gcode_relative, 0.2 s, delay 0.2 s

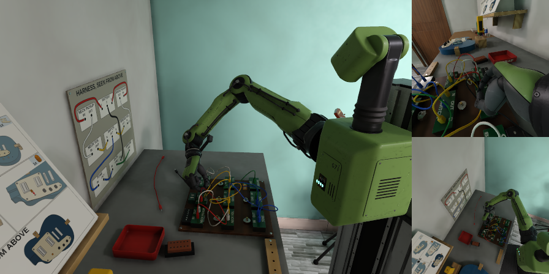R 386 -312 854, -41 47 -78, 73 69 4, 0, tips 17 35 106, 20 54 109, 7 45 62, -10 43 56. Base. Camera 546 500 1412, -19 -91 -38, -98 21 -2

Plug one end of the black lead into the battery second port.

G91 G1 X2.1 Y0.5 Z0.6 A0.1 B0.1 C-1.3 S0.0
